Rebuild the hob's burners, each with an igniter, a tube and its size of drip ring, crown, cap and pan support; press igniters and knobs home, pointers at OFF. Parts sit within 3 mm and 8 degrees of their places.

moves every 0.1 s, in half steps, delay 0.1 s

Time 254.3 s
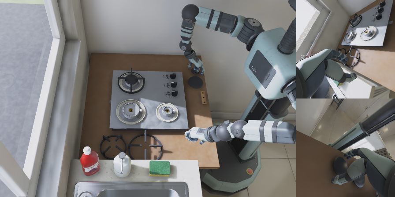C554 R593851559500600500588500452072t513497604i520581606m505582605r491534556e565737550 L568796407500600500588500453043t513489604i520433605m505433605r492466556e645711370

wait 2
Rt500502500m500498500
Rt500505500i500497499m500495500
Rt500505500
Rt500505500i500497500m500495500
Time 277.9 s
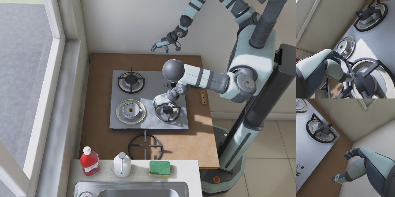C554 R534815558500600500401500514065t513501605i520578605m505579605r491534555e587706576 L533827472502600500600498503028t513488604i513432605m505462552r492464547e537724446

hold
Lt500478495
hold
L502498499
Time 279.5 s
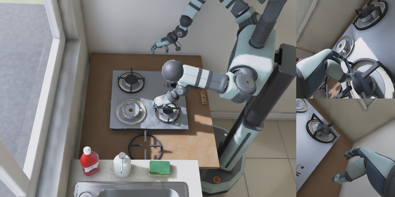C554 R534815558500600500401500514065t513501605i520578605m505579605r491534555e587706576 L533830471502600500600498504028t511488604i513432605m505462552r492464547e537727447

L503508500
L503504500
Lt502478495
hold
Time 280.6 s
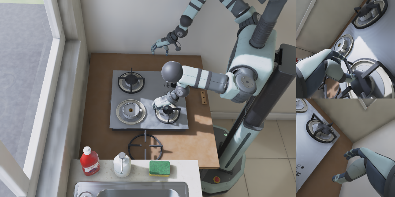C554 R534815558500600500401500514065t513501605i520578605m505579605r491534555e587706576 L533832471502600500600498504031t511490605i513430605m505462552r492464547e537729447

L503478500t500505500i500495500
L503462500t501510500i500492500m500501504r500501504
L504454499t501507500i500494500m500501505r500502505
L504454499t501504500i500498500m500500506r500502506e507466484
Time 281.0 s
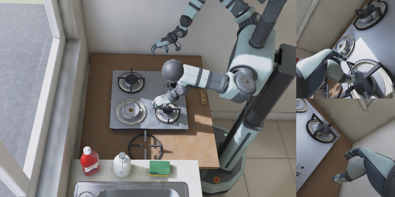C554 R534815558500600500401500514065t513501605i520578605m505579605r491534555e587706576 L533827472502600500600498504037t511494604i513426605m505462553r492464548e537725446

L502472499t501500500i500501500m500500505r500501505
L502490499m500500505
Li500501500
Lr500500501
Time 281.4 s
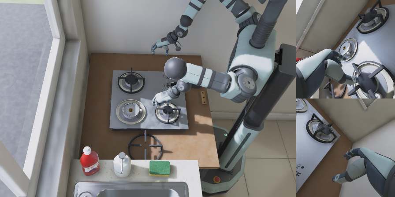C554 R534815558500600500401500514065t513501605i520578605m505579605r491534555e587706576 L533821471502600501600498504042t513498604i513424605m505463560r492466554e538720444

hold
B493501500
B482502500
B469504500
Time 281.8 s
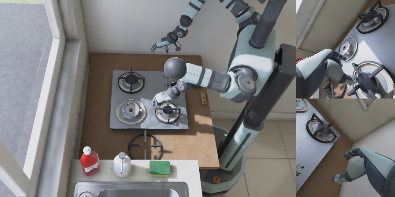C554 R534815558500600500401500514065t513501605i520578605m505579605r491534555e588706576 L534822471503600500600497504041t513497604i513424605m505463562r492466555e539720444

B458506500
B449508500
B442508500
B437509500
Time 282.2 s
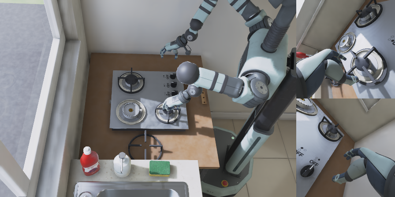C554 R550815550500600500401500514065t513501605i520578605m505579605r491534555e604706569 L549821464502600500600498504041t513497604i513424605m505463562r492466555e554720437

B435509500
B438509500
B441508500
B447508500
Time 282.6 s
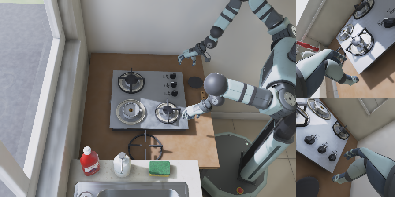C554 R575815538500600500401500514065t513501605i520578605m505579605r491534555e628706557 L574821452502600500600498504041t513497604i513424605m505463562r492466555e579720425

B456506500
B467505500
B480503500
B492501500
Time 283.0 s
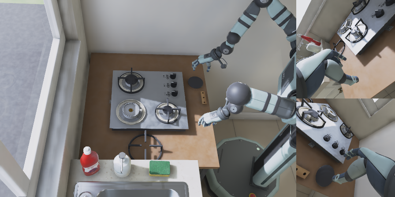C554 R593814529499600500401499514065t513501605i520578605m505579605r491534555e646707548 L592821443502600501600498504041t513497604i513424605m505463562r492466555e597720416

hold
hold
hold
hold
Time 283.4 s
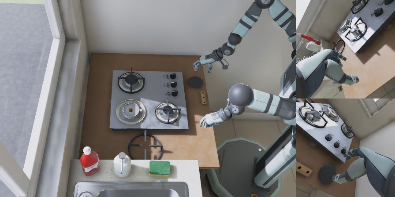C554 R593815529500600500401500514065t513501605i520578605m505579605r491534555e647707547 L593822443503600500600497504041t513497604i513424605m505463562r492466555e599720415

hold
hold
hold
hold
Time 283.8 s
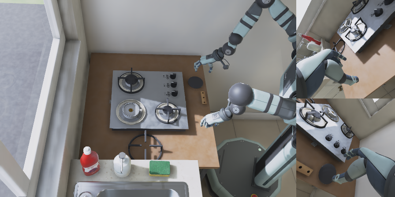C554 R594815528499600500401499514065t513501605i520578605m505579605r491534555e648706547 L594821442502600500600498504041t513497604i513424605m505463562r492466555e599720415

hold
hold
Lt500501500i500498500
Lt500505500i500494500
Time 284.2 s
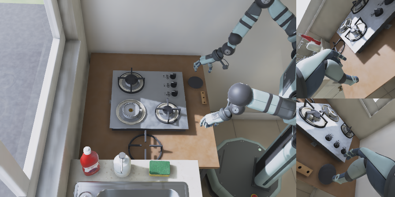C554 R594815529500600500401500514065t513501605i520578605m505579605r491534555e648706547 L593822442502600500600498504041t513497604i513424605m505463562r492466555e599720415

Lt500510500i500490499
Lt500512499i500489498
hold
hold
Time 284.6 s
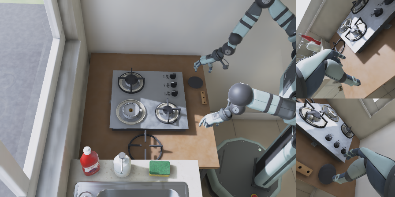C554 R594815528500600500401500514065t513501605i520578605m505579605r491534555e648706547 L594821442502600500600498504055t513506604i513415605m505463562r492466555e599720415

hold
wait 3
Rt500498500i498503501m500491498
Rt500494500i496507500m499474489
Rt500491499i494509499m499461470
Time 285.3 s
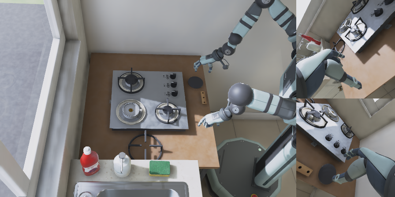C554 R594815528500600500401500514065t513501605i520579605m505577605r491534555e648706547 L594821442502600500600498504061t513510603i512411604m505463562r492466555e599720415

Rt500491498i494508498m500468464
Rm501483472
hold
Rm501498494
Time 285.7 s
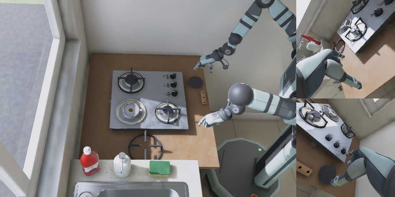C554 R594815528500600500401500514060t513491603i513589604m505538570r491534555e648706547 L594821442502600500600498504061t513510603i512411604m505463562r492466555e599720415

Rt500499500m500500495
Rm500500496
R501504502t500508501i500498501 L503500503t500498500i500508501
R496520517494494502500t500511498i500494502 L504506523503498500500t500495501i500511497
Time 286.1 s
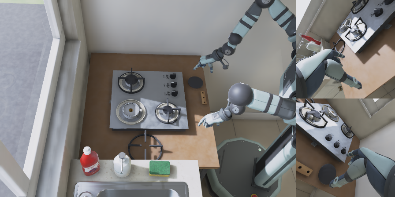C554 R594815528500600500401500514062t513489603i513590604m505537563r491534555e648706547 L594821442502600500600498504061t513510603i512411604m505463562r492466555e599720415

R490544535486488502500t500514492i500491500 L503512547508496501500t500492501i500513493
R484572555472478501500t500513488i500489496 L504520576518492503500t500491497i500511489
R480588569462468501500t500511489i500490491 L505524593524490503500t500489491i501509490
R482586571460466502500t500504494i500491487 L505526595527488504500t500489487i500504494
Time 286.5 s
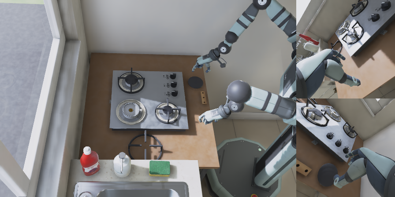C554 R592824534500599489400501506041t513504597i513579605m505537562r491534555e649716557 L594824451501600507600498507045t513503604i513426598m505463562r492466555e599723422

R485578563464468501500t500503498i500493493 L504524588528488505500t500490489i500503497e505550549
R489566546473474499500t500504499i500498502m500500499r500500499 L506526587529488507500t499497500i500504498
R493556532483484499500t500501499i500500499m499500500r501500500 L505530595529488507500t499500499i500501499
R496540520492492499500i500500497m500500501 L504532607526490506500t500498498
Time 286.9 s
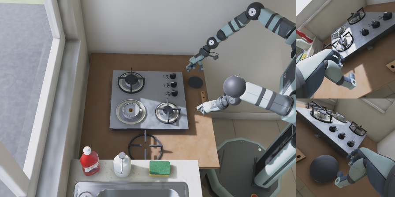C554 R588841547506593465402500483031t513510591i513570595m505537562r491534555e652742565 L594830472497596527599499516030t513491593i513432591m505463562r492466555e600733434

R498524507497498500500t500503499i500495494m500500499 L505530611515494505500t500495497i500504500r500500499
R502512499t500500499i500501499m501500500 L507530613t500502500i500499501r500500501
R502504496i500499499 L506530615503500500500t500500499r500500501e541554557
R500500497t500498500r499500500 L504528610r500500501e537568540
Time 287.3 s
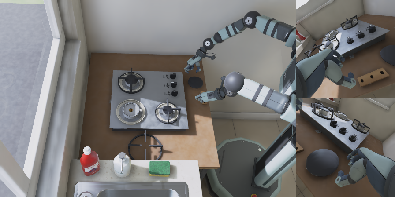C554 R588848550508592461402500479027t513513590i513568592m505537562r492534555e652752564 L594837497492592538598500521027t513489592i513435591m505463562r492466555e607743449

L502528598i500499500e537572531
L502526580e539566527
L501524557e537554521
L502522533e526540512
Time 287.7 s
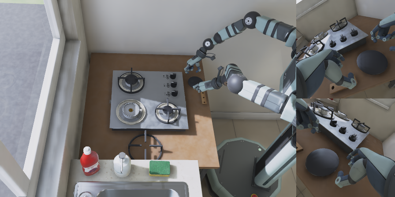C554 R587848550508592462402500479029t513511590i513568591m506537562r491534555e652753564 L595843519492592538598500521029t513489591i513432592m505463562r492466556e615757457

L501516510e513524502
L499510498e503514497
L499504496e500512494
Le500512494
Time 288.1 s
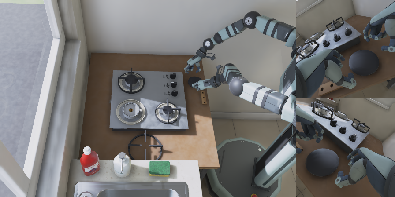C554 R587848550508592462402500479029t513511590i513568591m506537562r491534555e652752564 L595847524492592538598500521029t513489591i513432592m505463562r492466556e619763458

hold
hold
hold
hold
hold
